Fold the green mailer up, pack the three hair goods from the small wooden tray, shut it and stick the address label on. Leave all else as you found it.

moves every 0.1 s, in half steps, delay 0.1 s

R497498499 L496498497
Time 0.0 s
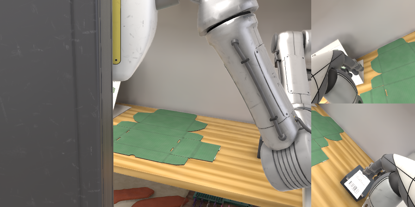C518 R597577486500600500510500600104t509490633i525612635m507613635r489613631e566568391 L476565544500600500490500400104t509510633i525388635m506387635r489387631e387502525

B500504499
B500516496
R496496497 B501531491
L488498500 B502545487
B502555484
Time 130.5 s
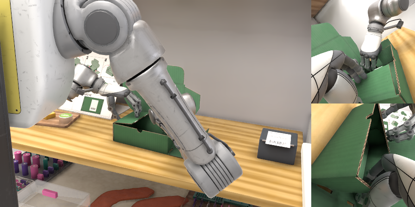C518 R522625545540579546426498568000t518544632i525557635m505554635r489553629e534590421 L477611556536593495407536511056t513485634i525414636m506413635r489417631e362536537

Rt513536479 L504514498504500540500t500493499i500504499m500505499r500504500
Rt513536479m498483489 L504516498503500538500t500493500i500503500m500505500
Rt513536479m498482489 L502518499503500532500t500492500i500504500m500506500r500503500
Rt513536479 L497522499503500523500t500491499i500504500m500505500r500503500
Rt513536479m499484490 L496526500502500514500t500492499m500504500r500501500
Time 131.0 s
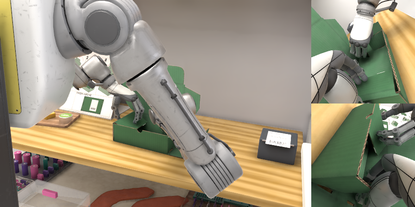C518 R522625545540579546426498568000t518544632i525557635m506554635r489553629e534590421 L476615556507600499401507511044t514480634i525420635m506418635r489420631e382515538

Rt513536479m500485491 L496526500500502511500t500497499i500501500m500502500
Rt513536479 L496524500t500496500i500502500m500503500
Rt513536479 L495520498t500497500
Rt513536479m500486492 L493518499t500497500r499500500
Rt514536479 L491514500t500496500i500503500m500503500r500501500
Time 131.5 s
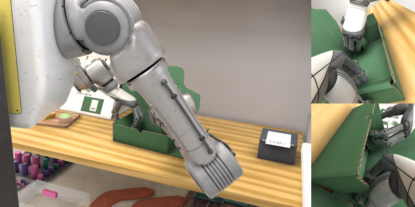C518 R522625545540579546426498568000t518544632i525557635m505554635r489553629e534590421 L475620556501600500401501512036t514475633i525424635m506422635r489420631e389514537

Rt514536479m500485491 L491512500498500496500t500496500m500503500
Rt514536479m498482489 L489508500499498492500t500497500m500503500r500501500
Rt514536478 L487508501499498487500t500496499i500503500m500504500
Rt514536479m499484490 L487504501497500484500t500495499i500504500m500504500
Rt514536479 L487502501498500481500t500494499i500504499m500505499
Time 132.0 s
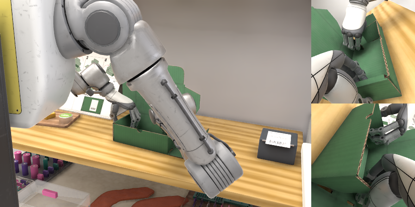C518 R522625545540579546426498567000t518544632i525557635m506554635r489553629e534590421 L473623557507600499401507512028t515470633i525428635m506425635r489419631e383520538

Rt514536479 L488500503497500477500t500494499i499504499m500505499
Rt514536479m499483490 L488498503498500475500t500493498i499504499m500506498
Rt514536478 L488496503498500475500t500494499i499504500m500506499r500502500
Rt514536479 L490494502498500475500t499494498i500504499m500507498
Rt514536479m499484490 L492496501497500477500t499493498i500505499m500507498
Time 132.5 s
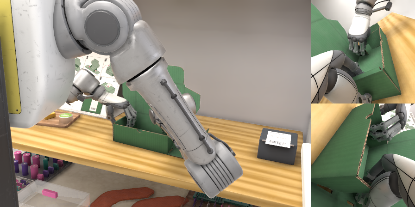C518 R522625545540579546426498567000t518544632i525557635m506554635r489553629e534590421 L472623557526596497404526512017t516464632i524433634m507428635r489420631e369533537

Rt514536479 L494498501497498484500t499492498i500505499m500507498r500502500
Rt514536479 L497498499498498490500t499492498i500505499r500502500
Rt514536479m498483489 Lt499491498i500505499m499507498
Rt514536479 Lt499489497i499506498m499508498r500503500
Rt514536479 Lt499487496i499507498
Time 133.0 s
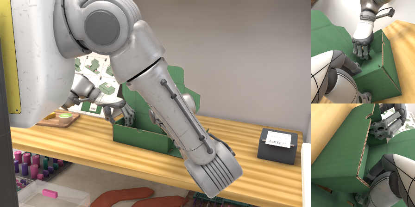C518 R522625545540579546426498568000t518544632i525557635m507554635r489553629e534590421 L472622557536593495407536511012t517462632i524436634m506430636r489422631e362541535

Rt514536479 Lt500486495i499507498m500509497r500503499
Rt514536479 Lt500484495i499508498m500509497r500504499
Rt514536479 Lt500483494i499509497m500510496
Rt514536479 Lt500482493
Rt514536479 L497498499t500480493i499511496m499511496
Rt514536479 Lt500479492
Rt514536479 Lt500478492i498512496m499512496r500504499
Rt514536479 Lt500477491i498513495m499513495
Rt514536479 Lt500476490
Rt514536479 Lt501474489i498514494m499514494
Rt514536479 Lt501474489i498515494r500505499
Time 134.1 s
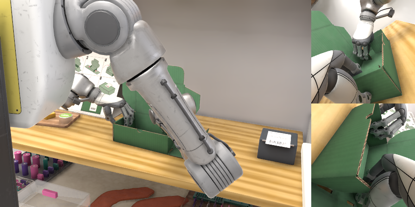C518 R522625545540579546426498568000t518544632i525557635m507554635r489553629e534590421 L472622557536593495407536511011t517461633i525438634m506431636r489423631e363540535

Rt514536479r500498499 L501498497501500508500t501473488
Rt514536479 L506500498503500523500t501472487i498516493m500514494
Rt514536479 L507504497504498533500t501470486m500515494r500505499
Rt514536479 L509506496503498538500t501469485i497516493
Rt513536479 L509510496504500540500t501468484
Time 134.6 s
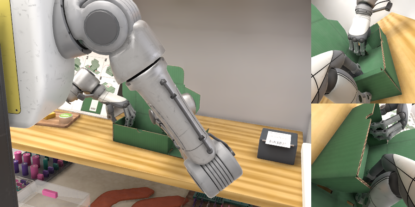C518 R522625545540579546426498568000t518544632i525557635m507554635r489553629e534590421 L472622557520598497403520512009t517461633i525440634m507433635r489425631e370531538

Rt513536479 L507514497505500541500t502466483
Rt513536479 L507518497505498541500t502465482i498516493r500503500
Rt513536479 L506520498505498541500t502464481
Rt513536479 L506518498504500533500t504465482i499516493m499512495r500504499
Rt513536479 L501516497502500519500t504464481r500505499
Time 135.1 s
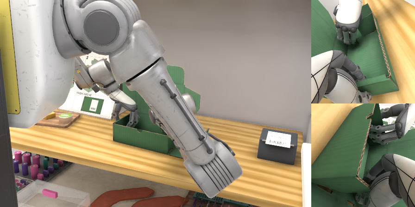C518 R522625545540579546426498568000t518544632i525557635m507554635r489553629e534590421 L473623557486599502402486512005t517461632i523443632m507436634r489429631e397511535

Rt513536479 Lt505462480i498515493
Rt513536479 Lt505461479
Rt513536479 L497514497t505461479r500504499
Rt513536479i495474486 Lt505461479
Rt513536479 L498516496500498511500t505461479e516516491
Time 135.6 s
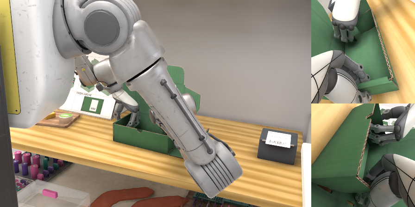C518 R522625545540579546426498568000t518544632i525557635m507554635r489553629e534590421 L473623557482598502402482512004t517461633i528445632m508437634r489430630e404509532

Rt513536479 L502520495501500523500t505461479e538530481
Rt513536479 L502522495503500527500t505461479i494512494e540538481
Rt513536479 L498522496502498519500t505461479
Rt513536479 Lt505460479
Rt513536479 L495518498t505460479i495512494
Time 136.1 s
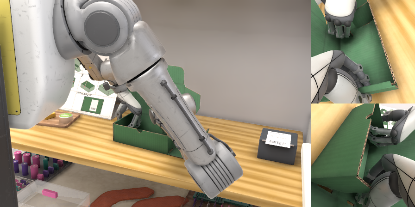C518 R522625545540579546426498567000t518544632i524557635m507554635r489553629e534590421 L473624557469595504406469512006t516463633i527446632m508436634r489431630e409511529

Rt513536479 Lt505460479
Rt513536479 Lt505460479
Rt513536479 Lt505460479
Rt513536479 L493516499498498496500t505460479i497513493
Rt513536479 L491514500496498480500t505460479e436532528
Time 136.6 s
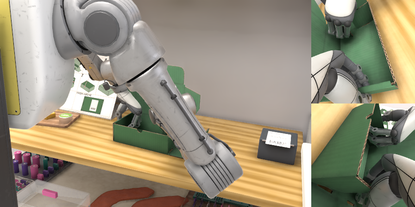C518 R522625545540579546426498567000t518544632i524557635m507554635r489553629e534590421 L473624557470595504405470512006t516463633i525445632m508436634r489431630e409512529

Rt513536479 L491510500495500467500t505460479m498512495e399554539
Rt513536479 L489504500495500463500t505460479e389564535
Rt513536479 L492502501494500461500t505461479r500504499e394568522
Rt513536479 L494500502493500459500t505462480m499512494e396580510
Rt513536479 L494496502495500459500t505463481i495515493m499513494r500505499
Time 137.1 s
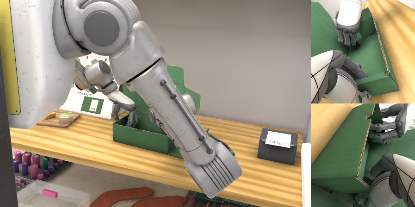C518 R522625545540579546426498568000t518544632i524557635m507554635r489553629e534590421 L472623557499600500401499514004t517461632i527444632m507436635r489430631e387521537

Rt513536479 L494494502495500459500t504463481
Rt513536479 L496494502496498465500t504464481i495517491r500507498
Rt513536479 Lt504465481
Rt513536479 L503496501t504465482i496519490m499515492r500509497
Rt513536479 Lt504466482
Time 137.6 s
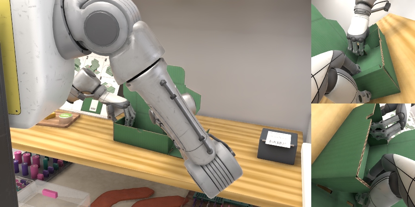C518 R522625545541579546426498568000t518544632i524557635m507554635r489552629e534590421 L472623557523597496404523514005t517459632i524441633m506436636r489429632e368539536

Rt513536479 L504496500501498502500t503465482
Rt513536479 L506498498502498510500t503465482m500515492
Rt513536479 L506500498503498516500t503465482
Rt513536479 L508500499504498520500t503465482
Rt513536479 L508502499506498524500t503465482
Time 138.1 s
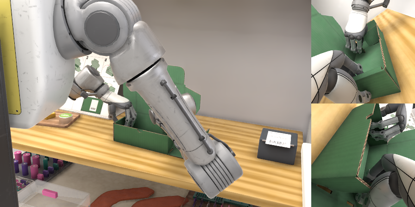C518 R522625545541579546426498568000t518544632i524557635m507554635r489552629e534590421 L473623557514599497402515515004t517460632i527443633m507436635r489430631e372534537

Rt513536479 L509506496505498531500t504464481i494517491m499513493r499507498
Rt513536479 L510510498505498537500t504464481
Rt513536479 L508514499506498539500t504464481r500505499
Rt513536479 L506518499506498539500t504463481i495515492r500505499e601474471
Rt513536479 L506522499506498539500t504462480i495514492m500511495e592498465
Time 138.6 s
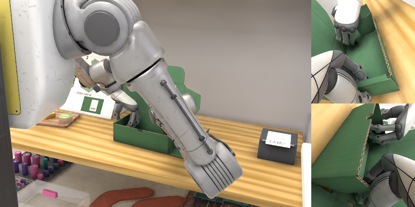C518 R522625545541579546426498568000t518544632i524557635m507554635r489553629e534590421 L473623557486599502402486515005t517462633i526445632m506438633r489432630e392519536

Rt513536479i496475487 L503522501506498530500t505460479i497513493m500511496e566514471
Rt513536479 Lt505459478r500504499e532514484
Rt513536479 L494518502501498506500t506458478
Rt513536479 Lt505458479
Rt513536479 Lt505459479
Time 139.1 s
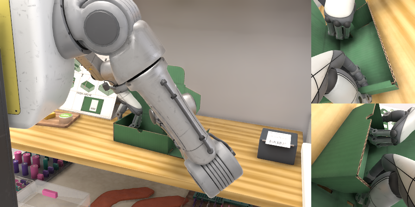C518 R522625545540579546426498568000t518544632i524557635m507554635r489553629e534590421 L474624557471596505405471514006t516464633i522446631m507438633r489434630e404517531

Rt513536479i496475486 Lt505459479
R501500502t513536479 Lt505458479
Rt513536479 Lt505458479
Rt513536479 Lt505458479
Rt513536479 L496516500t505459479
Rt513536479 Lt505459479
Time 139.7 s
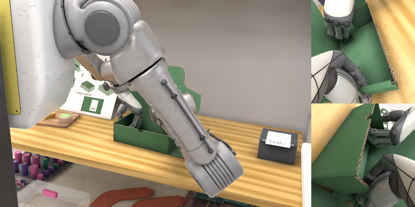C518 R522625545540579546426498568000t518543632i524557635m507554635r489553629e535590421 L474624557471596504405471514006t516464633i523446631m507438634r489434630e404517531

Rt510527487i497482491m499488493r500499500 Lt505459479
Rt503508497i499495498m499496498 Lt505459479
Rt500499500i501500500m501500500r500501500 Lt505459479
Ri502500500m501500500 Lt505459479
Rt500499500i501500500m501501500r500501500 Lt505459479
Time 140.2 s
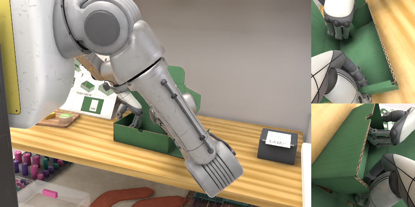C518 R522625545540579546426498568000t517542632i524558636m507555636r489553630e535590421 L474624557471596504405471514006t516464633i523446631m507438634r489434630e404517531

R498502501i500501500r500502500 Lt505459479
Rt500498499i501503499m500503499r500504500 Lt505458479
Rt499492500i501509499m500511499r500510501 Lt505458479
Rt498486501i501512499m499515499r500514501 Lt505459479
Rt497481502i500513500m500515500r500515501 Lt505459479
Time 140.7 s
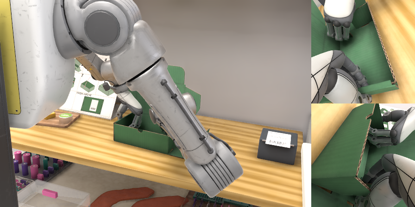C518 R522625545540579546426498568010t516536632i525564635m507562635r489560630e535590421 L474624557471596504405471514006t516464633i523446631m507438634r489434630e404517531

Rt497482502i500509501m500510501r500512501 Lt505459479
Rt498486501i500504501 Lt505458479
Rm500502500 Lt505458479
Rt500497500 Lt505459479
R499492498t501508501 Lt505459479
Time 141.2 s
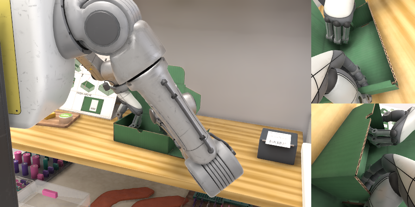C518 R522625545540579546426499568044t513515634i525575635m507575635r489574631e535590422 L474624557471596504405471514006t516464633i523446631m507438634r489434630e404517531

R496458491t501508500 Lt505459479
R488424483t501508500r500501500 L494516501501498502500t505458479
R474408476498502505500 L494512501499498492500t505458479
R461414475495504513500t501509499i500496499m500498500 L492510501497498484500t505459479e451534517
R446440480489506524500t501516497i499491498m499495499 L490508502495498478500t505459479e441538519
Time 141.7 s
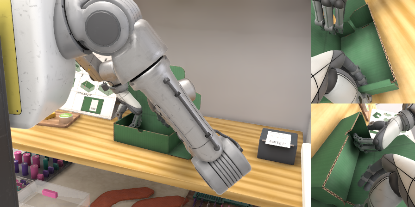C518 R519610541539580545427497568035t514523634i525574635m507575635r489575631e538587421 L474624557475597504404475515006t516464633i523446631m507439634r489434630e402517532

R435468485485508531500t502520495i499489497m499494498 L489506500496498476500t505459479i499514493e435540517
R432486488485508535500t499497501i500504501m500502500 L491504500496498476500t505461480r500505499e440538513
R434492487485508535500 L493502499496500476500t505462480i499516492
R434494487483508536500 L493500499495500474500t505462480i499517491m499511494r500506498
R434494489483508536500 L493498499498498475500t504463481i500519491r500506498
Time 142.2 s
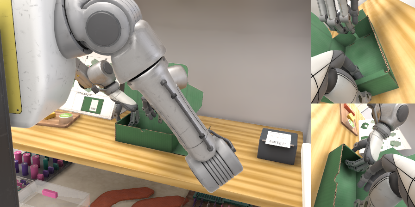C518 R502605537517593532434486574028t515529634i525573635m507574635r489576631e535589425 L474624558496600500401496515005t517461633i520442632m507438635r489434631e387524536

R432494490485508535500e463522520 L494498501499498483500t504464481i500521490m499511494
R432494488484508533500e459524516 Lt504466482i497522489
R431496486484508533500e458524514 Lt503469485i497520490
R426500491486508532500 Lt501477490i497516492m499508496r500503499
R414512498490506526500 Lt501478491
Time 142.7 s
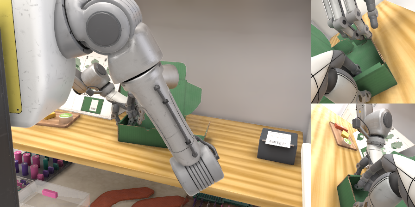C518 R484604534490598518445479581032t515527634i525575636m507575635r489576631e526594429 L474624558505600499401506515004t517459632i524441633m507438635r489436630e378530537

R410518504492504517500 Lt501477490i498516492
R439512505 Lt502475489i500517492
R475504502499500503500 Lt502471486i500520490m500509495
Lt501477490i498516492m500507496r500501500
R501498497 Lt501477490i500517492
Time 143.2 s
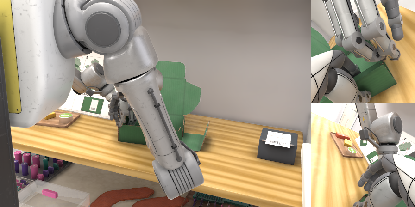C518 R469607535480597513449478583032t515527634i525575636m507575635r489576631e516599431 L473624558506600499401506515004t517460632i521441633m507439634r489436630e378530537

Lt501473488i501519491m499508496r500502500
Lt501477491i499517492m499507497
R498498496 Lt501473488i499519490m499508496r500503499
R498496494 Lt501473488
Lt501474488
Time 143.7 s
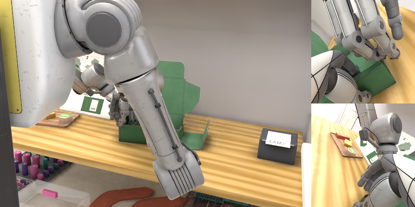C518 R469606534479597514449478583032t515527634i525575636m507575635r489576631e516599431 L474624558506600499401506515004t517460633i520441633m506439634r489437630e378530537

Lt500475489i502519491r500501500
Lt501471486i502521489m500508496r500501500
Lt502467484i502523488m500509496r500501500
R498506505504500498500 Lt502466483i501524487r500504499
R500516515510500498500 Lt500470485i498522488m500508496
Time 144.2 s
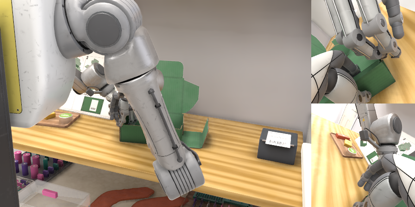C518 R469606534479597514449477583032t515527634i525575636m507575635r489576631e516599431 L474624558506600499401506514003t517460632i523441633m506440634r489438630e378530537

R498524516510500498500 Lt501466482i497524487m500509495
R500522509 Lt501466482i496523487r500504498
R498518501 Lt501466483
R499516498 Lt500473488i497521489m499507497r500504499
R497518499500500500500 Lt499479491i498518491m499505498r500502499
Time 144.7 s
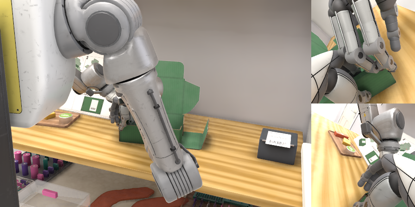C518 R469611537480596519449473582032t515527634i525575636m507575635r489576631e514600429 L474624558506600499401506514003t517460632i524441633m507440634r489439630e378530537

R497522499r500500501 Lt499478491
Rr500500502 Lt499476490i496519490m499506497r500503499
R498520496 Lt500471486i491519489m500507496
Lt501467484i492522488m500508496r500503499
Rr499500503 Lt500471487i497522488m500507496
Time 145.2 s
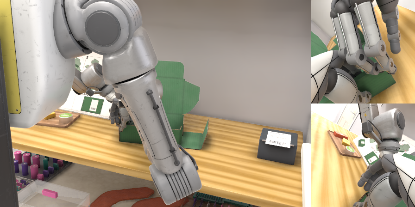C518 R469612537481596522449471581032t515527634i525575636m507575635r489576630e514600428 L474624558506600499401506514004t517460633i524441633m507440634r489439631e379531537

Lt501468485i496524487m499508496r500504499
Lt500474489i496520489m499505497r500503499
Rr499500503 Lt499478491i497519490m500504498
Lt500474489i497521489m500506497
Rr500501503 Lt500470486i495523487m500507496r500504499
